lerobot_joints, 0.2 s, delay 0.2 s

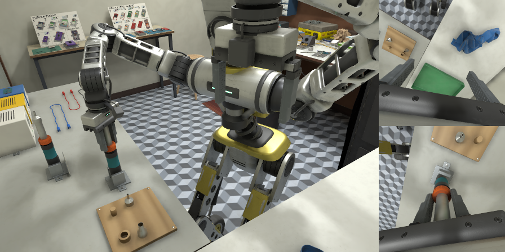R joints 131 48 -125 112 -66 79 -53, 402 -218 152, 0 0 -100, 96 27 0, 36. L joints -24 143 56 80 -43 111 -144, 380 244 409, 0 0 -100, 0 100 0, 110. Torso joints 325. Base. Camera 745 444 614, -63 -59 -51, -66 75 -5
{"right_j1.pos": 131.0, "right_j2.pos": 48.4, "right_j3.pos": -125.1, "right_j4.pos": 111.8, "right_j5.pos": -66.4, "right_j6.pos": 78.9, "right_j7.pos": -53.0, "right_grip.pos": 33, "left_j1.pos": -23.7, "left_j2.pos": 142.8, "left_j3.pos": 56.4, "left_j4.pos": 80.4, "left_j5.pos": -43.4, "left_j6.pos": 110.9, "left_j7.pos": -143.7, "left_grip.pos": 100, "t1.pos": 325.3, "forward.pos": 0.0, "left.pos": 0.0, "turn_left.pos": 0.0}

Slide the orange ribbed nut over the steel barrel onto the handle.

{"right_j1.pos": 131.2, "right_j2.pos": 48.4, "right_j3.pos": -125.4, "right_j4.pos": 112.0, "right_j5.pos": -66.4, "right_j6.pos": 78.6, "right_j7.pos": -3.0, "right_grip.pos": 24, "left_j1.pos": -23.7, "left_j2.pos": 142.7, "left_j3.pos": 56.3, "left_j4.pos": 80.5, "left_j5.pos": -43.4, "left_j6.pos": 110.8, "left_j7.pos": -143.6, "left_grip.pos": 100, "t1.pos": 326.1, "forward.pos": 0.0, "left.pos": 0.0, "turn_left.pos": 0.0}
